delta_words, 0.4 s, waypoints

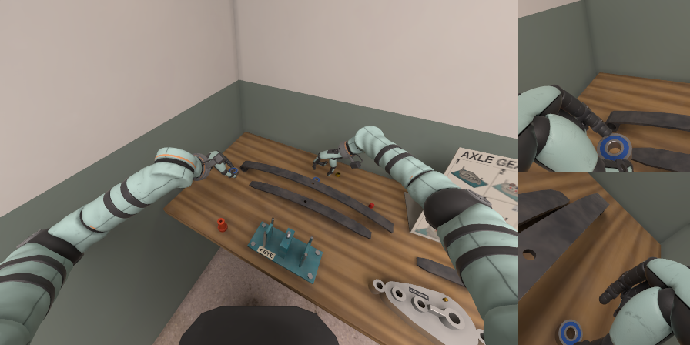R 254 515 499, -4 100 -5, -83 0 56, 30, tips 13 10 105, 13 68 105, 5 36 62. L -82 388 377, 59 79 16, 26 0 -97, 17, tips 14 -18 105, 13 -58 106, 5 -38 54. Base. Head 0 41. Camera 589, 0 73 69, 100 0 0

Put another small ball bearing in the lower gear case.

R left 4 down 13 away 3 tipaway 3 ccw 4 tipright 2 open 1t501500500i500500500m500500500 L near 1 tipaway 0 close 15t500493499i501507499m500500500 B500500500
